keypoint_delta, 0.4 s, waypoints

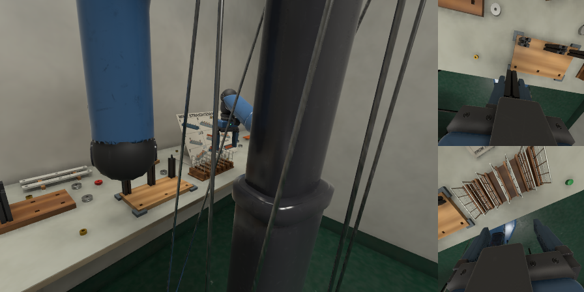R 50 275 899, 0 100 0, 82 0 57, 94. L -275 239 597, -2 100 3, 64 0 77, 28. Base. Camera 439, 2 30 95, 100 -7 0

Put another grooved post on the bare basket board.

R499500501 L526556510487500471522500513 B500500500
